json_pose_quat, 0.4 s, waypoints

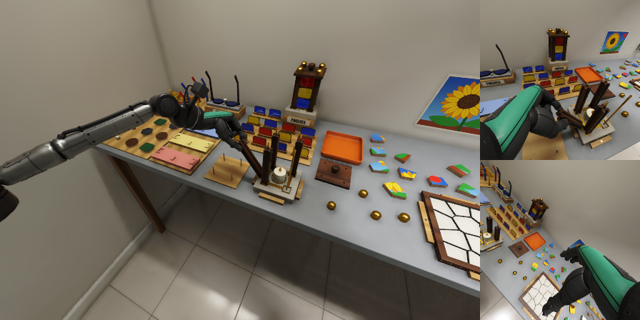R 408 -364 418, 1 0 -100, 100 -1 1, 96, tips 15 -12 123, 21 106 124, 4 106 125, -13 107 122, -28 104 102. L 582 83 128, -18 -61 -77, -95 30 -1, 3, tips 15 -34 124, 16 -60 125, 6 -44 67, -10 -41 59, -21 -41 54. Base. Head 9 33. Camera 161 13 462, 72 13 -68, 15 -99 -3
{"right": {"position": [0.408, -0.364, 0.418], "rotation": [0.002, 0.710, 0.704, 0.002], "gripper": 0.096, "thumb": [0.015, -0.012, 0.123], "index": [0.021, 0.106, 0.124], "middle": [0.004, 0.106, 0.125], "ring": [-0.013, 0.107, 0.122], "little": [-0.028, 0.104, 0.102]}, "left": {"position": [0.582, 0.083, 0.128], "rotation": [0.270, 0.555, -0.760, 0.204], "gripper": 0.003, "thumb": [0.015, -0.034, 0.124], "index": [0.016, -0.060, 0.125], "middle": [0.006, -0.044, 0.067], "ring": [-0.010, -0.041, 0.059], "little": [-0.021, -0.041, 0.054]}, "base": [0.000, 0.000, 0.000], "head": [0.151, 0.581]}

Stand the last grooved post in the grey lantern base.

{"left": {"position": [0.585, 0.087, 0.133], "gripper": 0.000, "thumb": [0.017, -0.053, 0.118], "index": [0.019, -0.040, 0.117], "middle": [0.006, -0.044, 0.064], "ring": [-0.010, -0.042, 0.056], "little": [-0.021, -0.041, 0.052]}}
